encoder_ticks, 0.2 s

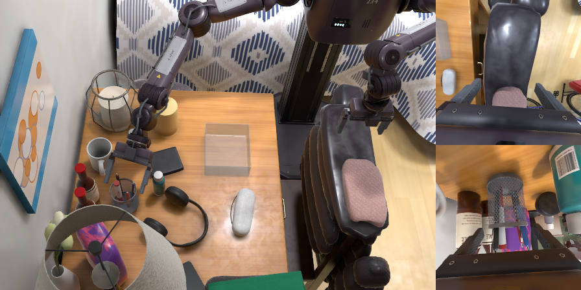R joints 33 72 -46 55 -10 4 82, 620 -710 109, 84 -25 -47, 29 96 0, 102. L joints 125 1 -114 75 -78 40 161, 513 -21 286, 0 0 -100, 0 100 0, 110. Torso joints 680. Camera 1339 -518 1478, -54 6 -84, 1 100 6
2420,2872,1519,2673,1935,2098,2979,102,3473,2061,754,2903,1162,2499,3877,110,680

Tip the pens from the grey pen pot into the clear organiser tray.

2450,2816,1512,2599,1934,2114,2939,96,3474,2063,755,2906,1162,2498,3878,110,680
